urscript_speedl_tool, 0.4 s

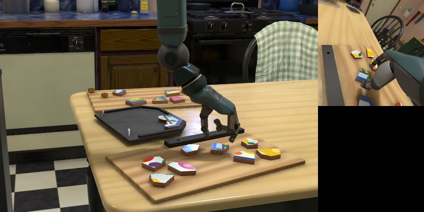R 162 398 1050, 7 99 15, 91 0 -41, 32, tips 15 15 125, 15 79 125, 6 44 75. Base. Camera 1198, 1 29 96, 100 -2 0

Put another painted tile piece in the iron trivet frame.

speedl(in_tool([-0.010, 0.000, 0.057, 0.00, 0.00, 0.00]), a=5)
rq_move(179)
set_thumb([0.000, 0.008, 0.000])
set_index([0.000, -0.008, 0.000])
set_middle([0.000, 0.000, 0.000])
set_base([0.000, 0.000, 0.000])
